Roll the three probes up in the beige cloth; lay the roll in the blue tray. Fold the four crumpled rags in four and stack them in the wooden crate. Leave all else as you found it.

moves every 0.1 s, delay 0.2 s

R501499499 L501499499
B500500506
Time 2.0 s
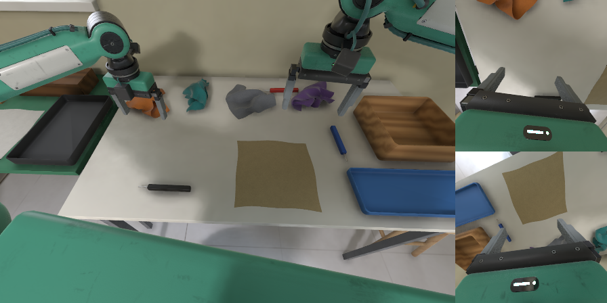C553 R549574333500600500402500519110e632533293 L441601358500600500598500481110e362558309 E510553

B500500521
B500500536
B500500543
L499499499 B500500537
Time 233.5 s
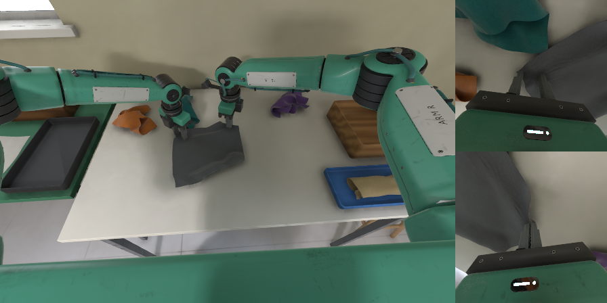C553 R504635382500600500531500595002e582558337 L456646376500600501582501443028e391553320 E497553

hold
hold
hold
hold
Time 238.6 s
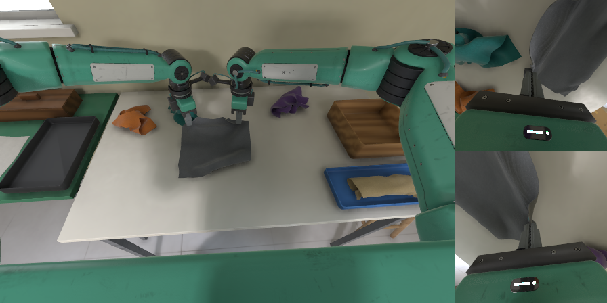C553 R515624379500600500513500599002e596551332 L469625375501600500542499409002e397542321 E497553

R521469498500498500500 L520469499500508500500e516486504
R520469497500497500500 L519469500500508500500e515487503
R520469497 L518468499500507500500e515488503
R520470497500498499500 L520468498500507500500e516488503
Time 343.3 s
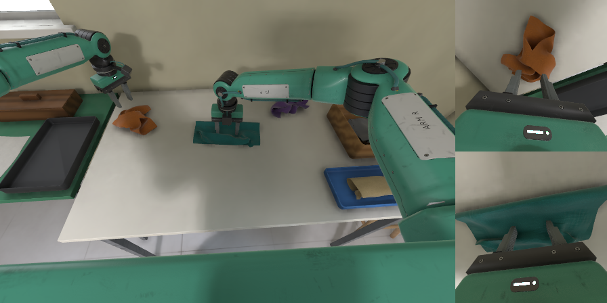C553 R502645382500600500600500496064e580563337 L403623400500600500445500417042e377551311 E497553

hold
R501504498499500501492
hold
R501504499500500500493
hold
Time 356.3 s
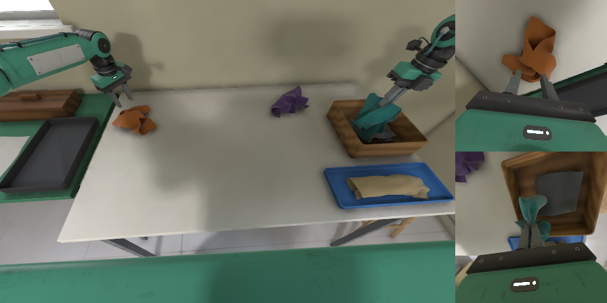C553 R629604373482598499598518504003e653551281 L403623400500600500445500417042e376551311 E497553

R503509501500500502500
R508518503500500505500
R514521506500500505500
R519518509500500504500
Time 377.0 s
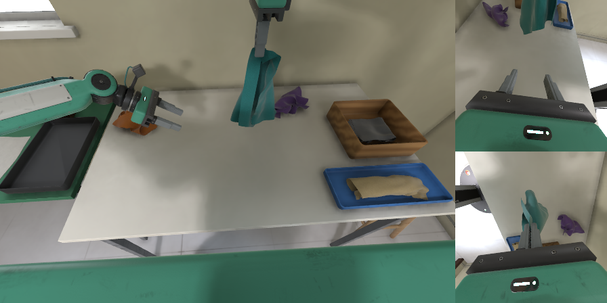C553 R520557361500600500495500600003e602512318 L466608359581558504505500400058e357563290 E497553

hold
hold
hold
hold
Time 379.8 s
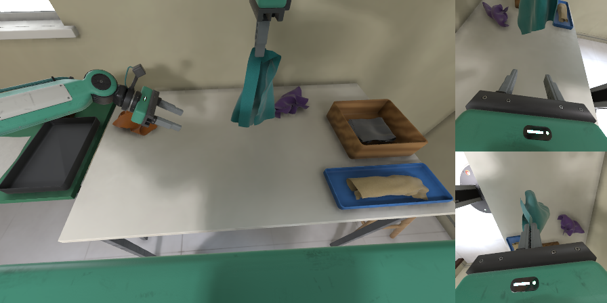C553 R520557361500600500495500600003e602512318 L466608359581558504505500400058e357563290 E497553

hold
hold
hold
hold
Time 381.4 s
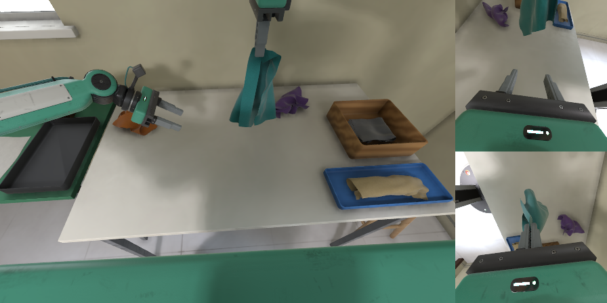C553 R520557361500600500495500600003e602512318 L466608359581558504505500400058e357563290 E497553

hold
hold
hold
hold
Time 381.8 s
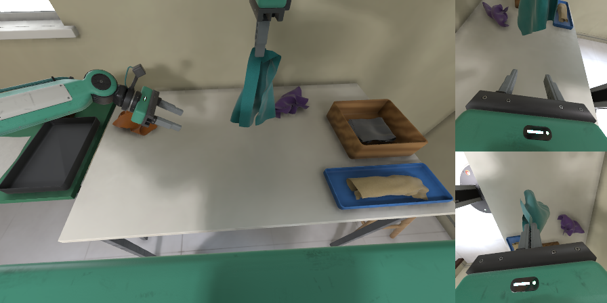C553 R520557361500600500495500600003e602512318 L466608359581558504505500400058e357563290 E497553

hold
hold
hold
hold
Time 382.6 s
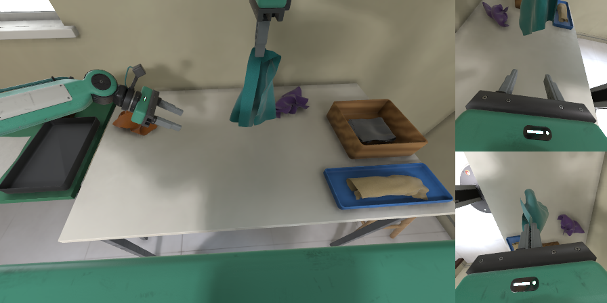C553 R520557361500600500495500600003e602512318 L466608359581558504505500400058e357563290 E497553

L534485480500491498483
Re499501500 L542481475501489498500e505478507
L541481477501489498491e510469512
L540483480500489498500
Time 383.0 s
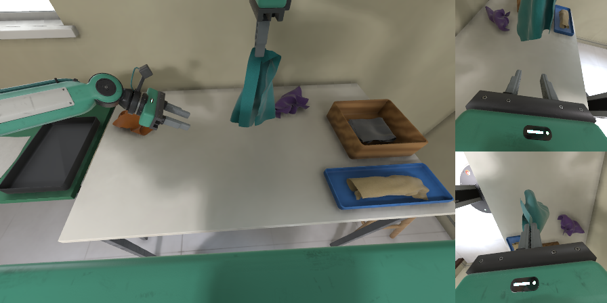C553 R520556361500600500495500600003e602512318 L477604352582556513515500401041e358558291 E497553

L537486484500490498500
L532490489500494498500
L528494494500498499496
L524498500
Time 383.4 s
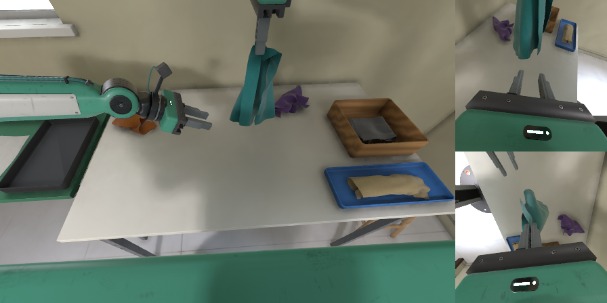C553 R520555362500600500495500600003e602511318 L492597346581554524528500404032e366539298 E497553

L522500504e519499519
L521502505e517506518
L520502504e518505517
L513501502
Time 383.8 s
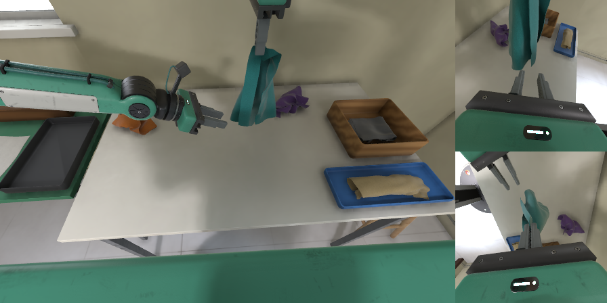C553 R520556362500600500495500600003e602512318 L503597348581554524528500404028e374536306 E497553

L505499499500500500497
hold
hold
hold
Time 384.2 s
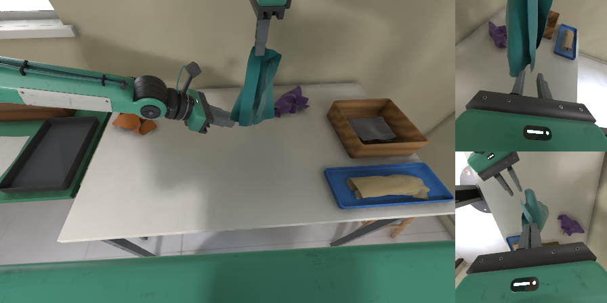C553 R520556361500600500495500600003e602512318 L505598348581554523528500404025e377536308 E497553

hold
hold
hold
L501500498
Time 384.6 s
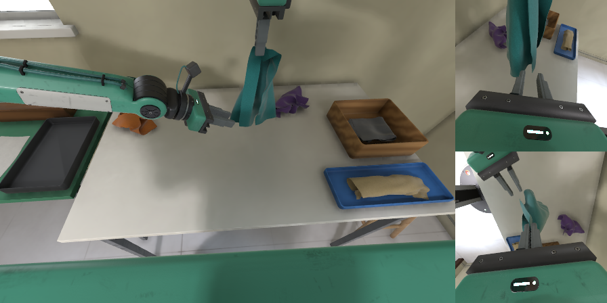C553 R520556361500600500495500600003e602512318 L505598348581554523528500404025e377536308 E497553

hold
hold
hold
hold
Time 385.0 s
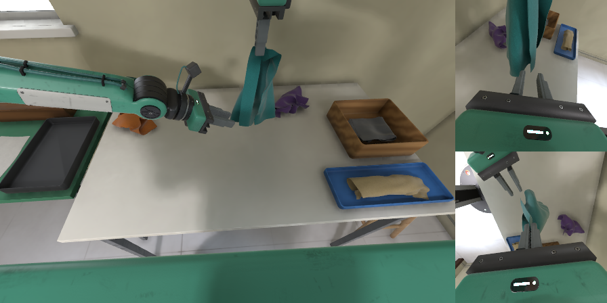C553 R520556361500600500495500600003e602512318 L505598348581554523528500404025e377536308 E497553

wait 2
L508501500
L515503502
L518504503
L517504503
L517503503
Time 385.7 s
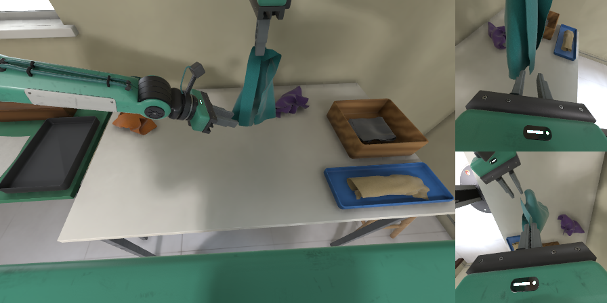C553 R520556361500600500495500600003e602512318 L510599349581554523528500404025e380538311 E497553

L516503503
L511501501
hold
hold
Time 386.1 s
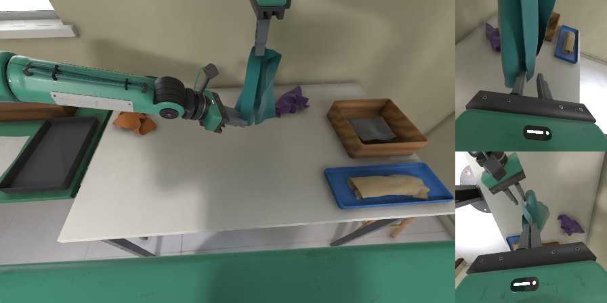C553 R520556361500600500495500600003e602512318 L516600351581554523528500404025e385541315 E497553

hold
hold
hold
hold
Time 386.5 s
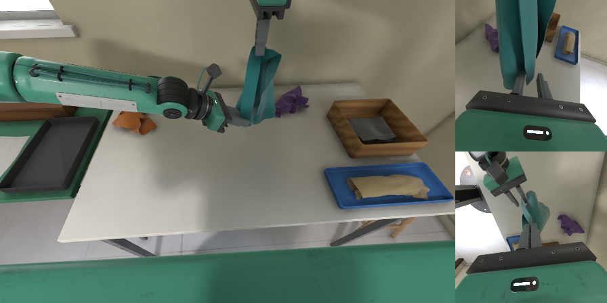C553 R520556361500600500495500600003e602512318 L516600351581554523528500404025e385542316 E497553

hold
hold
hold
hold
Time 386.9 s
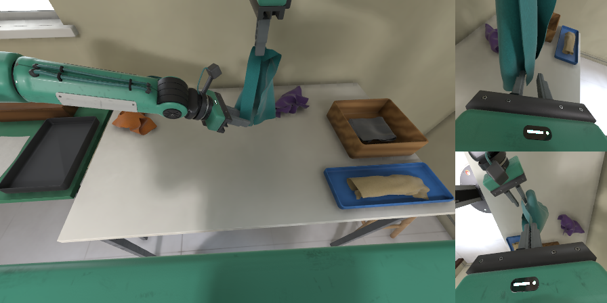C553 R520556361500600500495500600003e602512318 L516600351581554523528500404025e385542315 E497553

hold
L500500499500500500487
L500500500500500500475
hold
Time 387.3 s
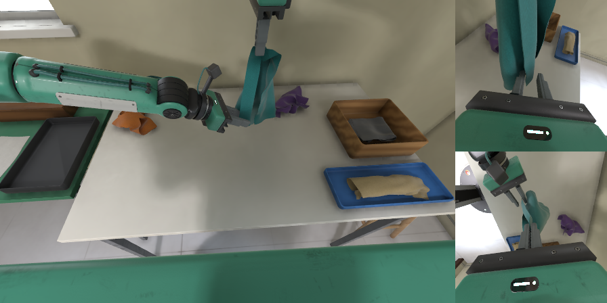C553 R520556361500600500495500600003e602512318 L516600351581554523528500404013e385541315 E497553

L500499500
hold
hold
hold
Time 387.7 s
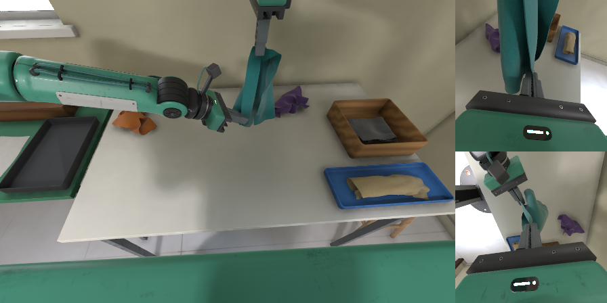C553 R520556361500600500495500600003e602512318 L516600351581554523528500404002e385541315 E497553

hold
hold
hold
hold
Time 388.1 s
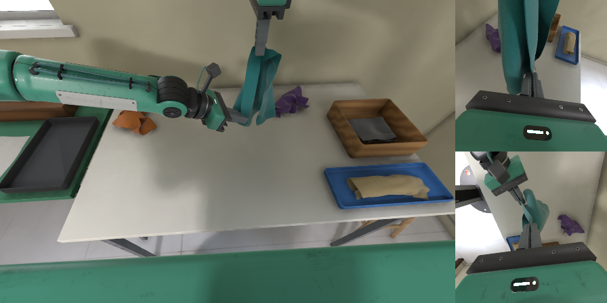C553 R520556361500600500495500600003e602512318 L516600351581554523528500404002e385541315 E497553

hold
hold
hold
hold
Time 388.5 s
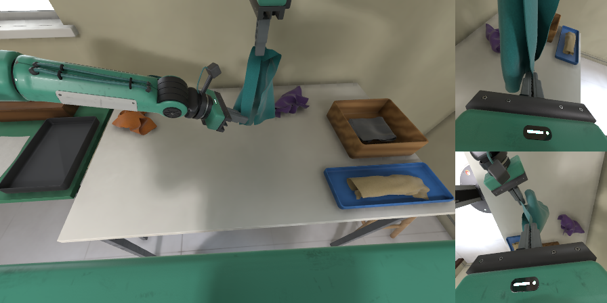C553 R520556361500600500495500600003e602512318 L516600351581554523528500404002e385541315 E497553

hold
hold
hold
hold
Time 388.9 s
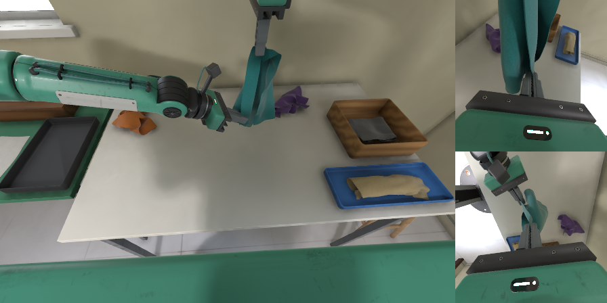C553 R520556361500600500495500600003e602512318 L516600351581554523528500404002e385541315 E497553

hold
hold
R505502498 L491498498499501506500e501483497
R510505498 L481497497498502512500e498477493
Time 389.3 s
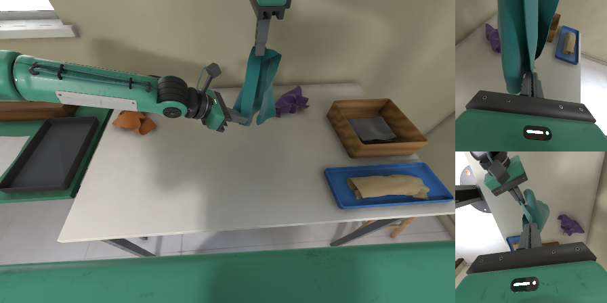C553 R520556361500600500495500600003e602512318 L516600351581554523528500404002e385541315 E497553

R512507497 L478494496498503515500
R511508496 L479494495497504516500
R510509496500501500500 L479492497497504515500
R509511496 L479492498497503515500
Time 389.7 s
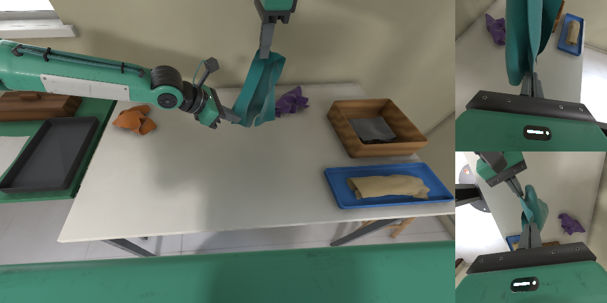C553 R524558361500600500495500600003e606513317 L508599351572567520525502403002e384532312 E497553

R508512496 L480490499498503515500e503484496
R508512496 L481490498497503515500e505483497
R507512495 L482489498497504515500e508484499
R506513495 L482488499497504515500
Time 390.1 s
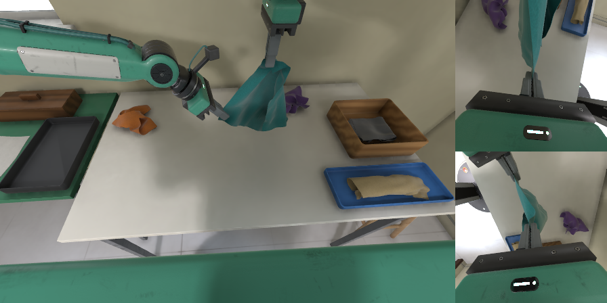C553 R528564360500600500496500600003e610516316 L498595351554583513519503402002e384525310 E497553

R505514495 L483487499498503515500
R504516495 L484487499498503515500
R504516495 L485486500497504515500
R503516494 L486485500497504515500
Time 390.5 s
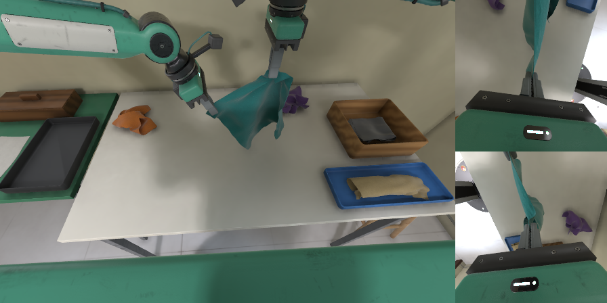C553 R530571358500600500496500600003e613519316 L491590351535593508513503401002e388518309 E497553

R502517494 L487484500497503515500e520481501
R501518494 L488484500498503515500
R500518494 L489483500498503516500
R499517494 L490484501498503515500
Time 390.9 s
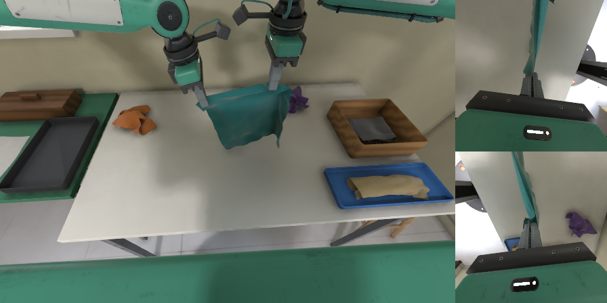C553 R531577356499600500496500600003e615523316 L486585351517599503508501400002e395511309 E497553

R500512496 L492490500498502509500
hold
L495499500500500501500
hold
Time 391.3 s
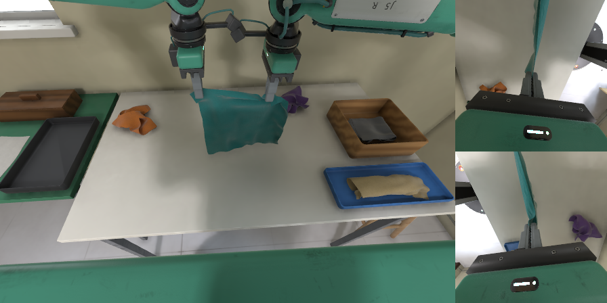C553 R529583354498600500495500600003e615525317 L484580352501600500504500400002e401507310 E497553

hold
hold
hold
hold
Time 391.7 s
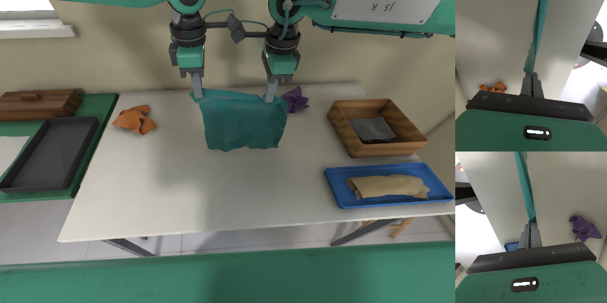C553 R529583354498600500495500600003e615525317 L484580352501600500504500400002e401507310 E497553

hold
hold
hold
hold
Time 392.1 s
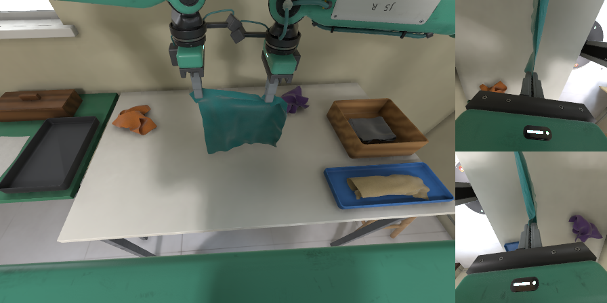C553 R529583354498600500495500600003e615525317 L484580352501600500504500400002e401507310 E497553

hold
hold
hold
hold
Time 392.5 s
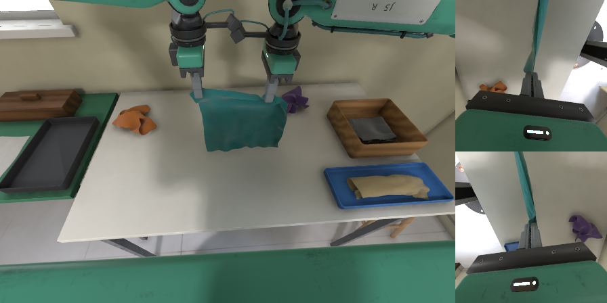C553 R529583354498600500495500600003e615525317 L484580352501600500504500400002e401507310 E497553

hold
hold
hold
hold
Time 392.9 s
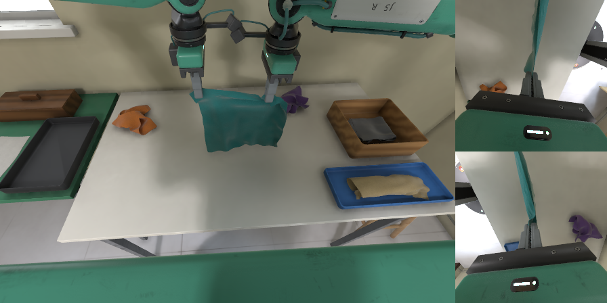C553 R529583354498600500495500600003e615525317 L484580352501600500504500400002e401507310 E497553

hold
hold
hold
hold
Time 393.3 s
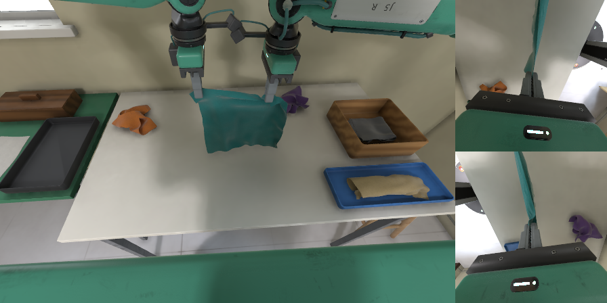C553 R529583354498600500495500600003e615525317 L484580352501600500504500400002e401507310 E497553

hold
hold
hold
hold
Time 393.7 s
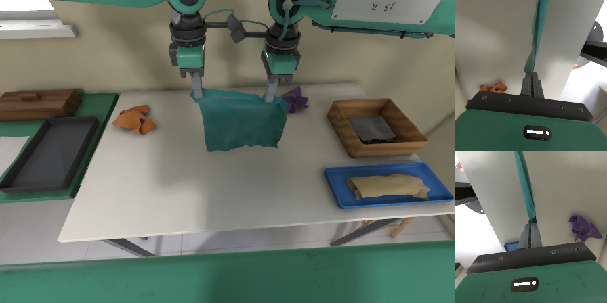C553 R529583354498600500495500600003e615525317 L484580352501600500504500400002e401507310 E497553

hold
hold
hold
hold
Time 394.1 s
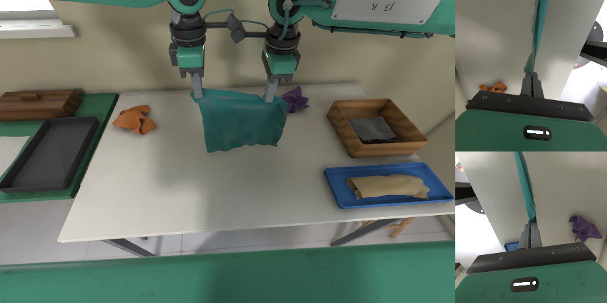C553 R529583354498600500495500600003e615525317 L484580352501600500504500400002e401507310 E497553

hold
hold
hold
hold
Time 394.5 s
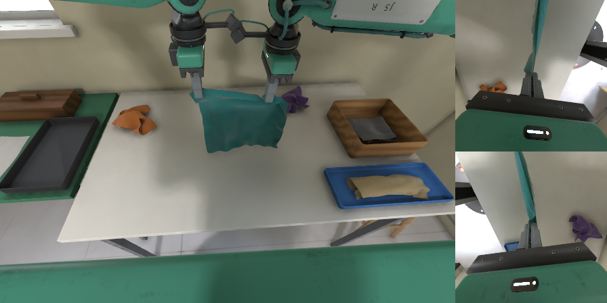C553 R529583354498600500495500600003e615525317 L484580352501600500504500400002e401507310 E497553

hold
hold
hold
hold
hold
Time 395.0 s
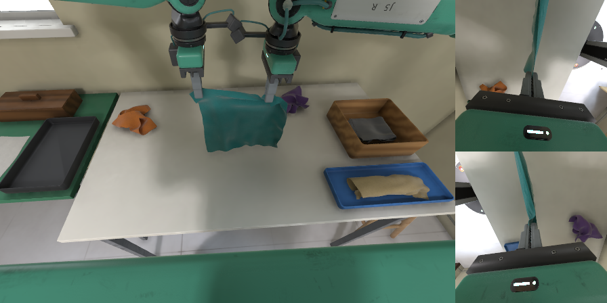C553 R529583354498600500495500600003e615525317 L484580352501600500504500400002e401507310 E497553

hold
R501507502 L496506503
R499515506 L496514507
R498520511 L496518512e504509507
R497520514e490507509 L496519515
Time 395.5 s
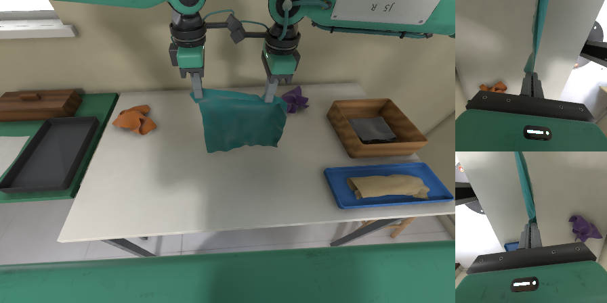C553 R529585355498600500495500600003e614526319 L484581353500600500504500400002e401509311 E497553

R497520518e488507510 L496520518
R497521522 L495521522
R497523527 L494523527
R496524530 L493524530
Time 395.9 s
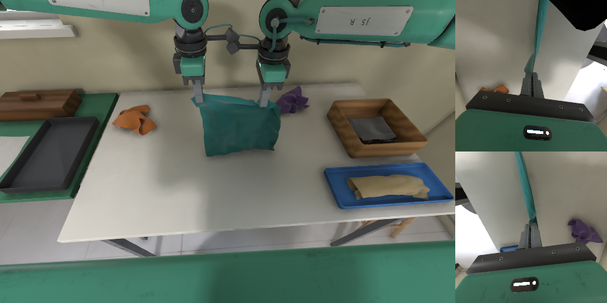C553 R527594362499600500496500600003e610530322 L483590359500600499504499400002e404513315 E497553

R496524530 L493524531
R497524530 L494523531e511520513
R497523530 L494523530e513519512
R498523529 L494524530
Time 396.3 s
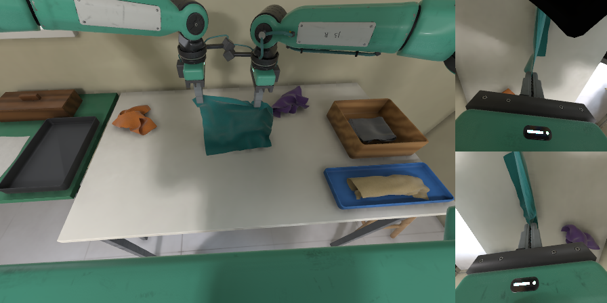C553 R525605376499600499496501600003e603536327 L481601373500600499504499400002e407521320 E497553

R498524529 L495525529
R498525528 L495526528
R500525527 L496526527
R500525526 L496526527e519524512
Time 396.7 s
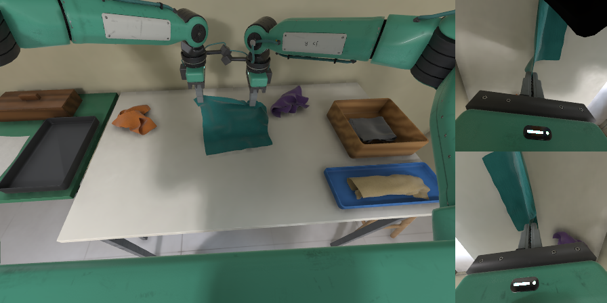C553 R523615388499600499496501600003e596543331 L480611386500600499504499400002e412530325 E497553

R500525526 L497526527
R501525526 L496526527
R500525527 L496527527
R500524527 L496526527
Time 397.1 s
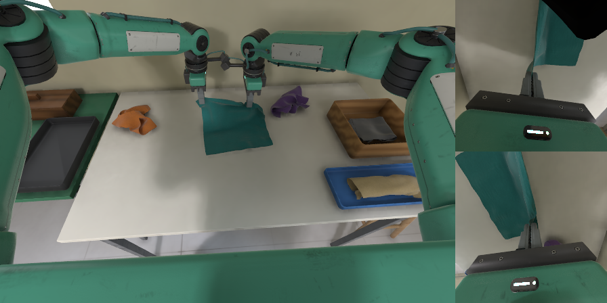C553 R523624398499600499495501600003e588551335 L479621395501600499504499400002e419540329 E497553

R500522527 L496525528502499501500
R500520528 L496525529
R501520529 L496524529
R501518527 L496522527
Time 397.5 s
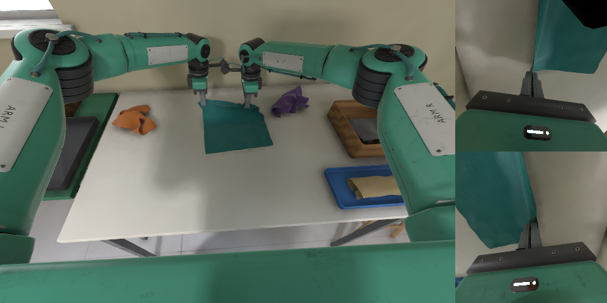C553 R522635411499600499495501600003e576560337 L479633409500600499505499400002e430553332 E497553

R501511517 L496514517
L497505505
hold
hold
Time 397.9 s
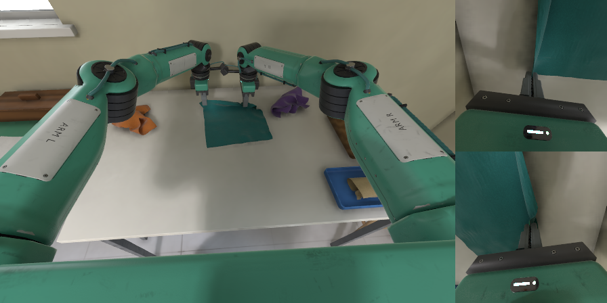C553 R522640419500600500495500600003e565566337 L478640416500600499505499400002e442563332 E497553

hold
R502499501500500500510 L497501500500500500511
R502498501500500500522 L497499501500500500523
R501495501 L498496501
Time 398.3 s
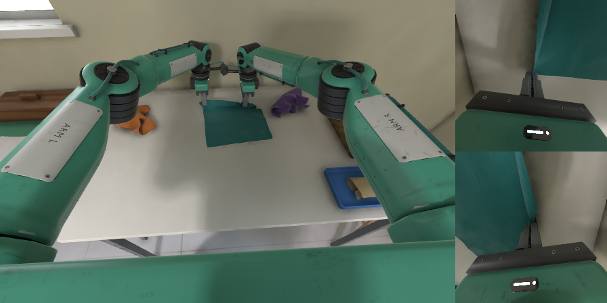C553 R522640419499600500495500600008e565566338 L478639417500600500505500400008e442563332 E497553

R500491500500500499520 L500492500501500500520
R501485498 L501487496
R502482495500500500505 L501484491500500500505e493486501
R506482490500498500500 L504484484500498500500
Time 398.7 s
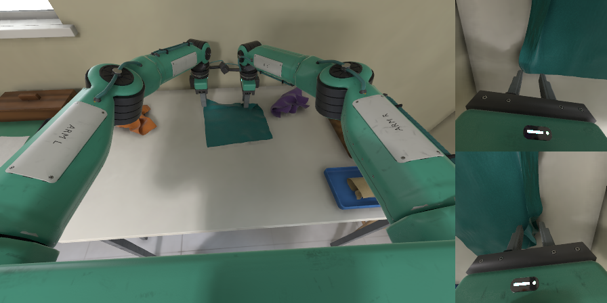C553 R523638420500600500495500600045e564564338 L478637418500600500505500400045e442562332 E497553

R509486485500495500505 L507487477500496500505
R511492481500494500500 L508492472500494500500
R512497479500495500500e527491497 L509498470500494500500
R511503479500496500500 L509503471500495499500
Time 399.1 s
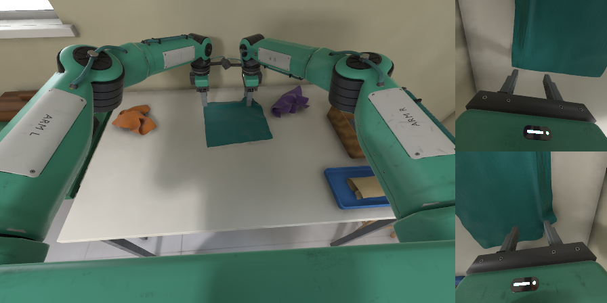C553 R526632415500600500490500599054e575559337 L480632409500600500510500400055e432552332 E497553

R510507480500496501500 L508508473500496499500
R509511481500496501500 L507511476499496500500
R509511482500496500500 L507512479499497500500
R505507488 L505508486500498500500
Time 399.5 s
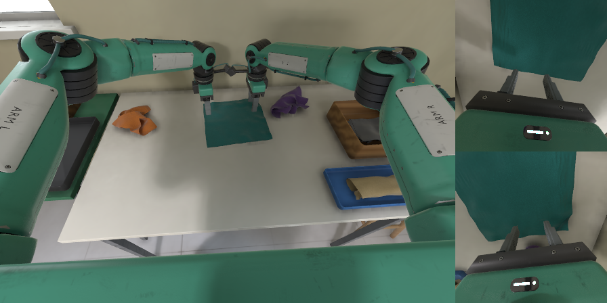C553 R530635408500600500484500599054e587558335 L483635399500600501516501401055e425549331 E497553

L501502494
hold
hold
R500499499
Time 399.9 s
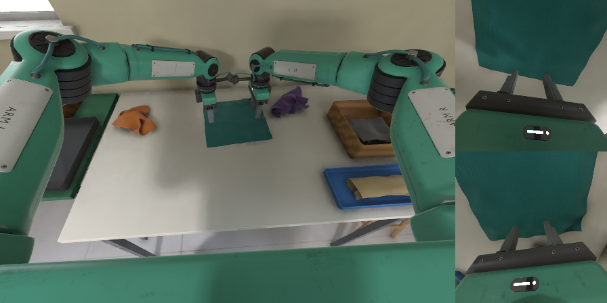C553 R532638404500600500482500598054e589558334 L485638395500600500518500402055e424548331 E497553

hold
hold
L499499500
Le506501501
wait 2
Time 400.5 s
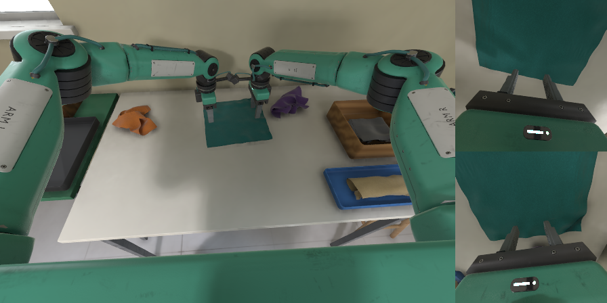C553 R532638404500600500482500598054e589558334 L485638395500600500518500402055e425548331 E497553

hold
R503505498 L502506498
R508512498 L505513498500501500500
R510515497500501500500 L507517498
